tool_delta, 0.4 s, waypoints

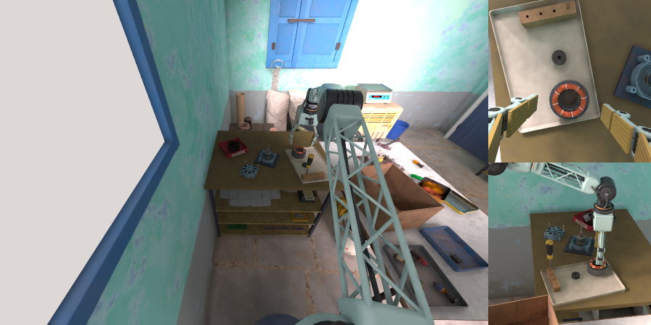R 416 710 1030, -1 100 0, -98 -1 19, 130. Base. Camera 837, 0 66 75, 100 0 0

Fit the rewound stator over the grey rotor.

R500499579501499500500 B500500500
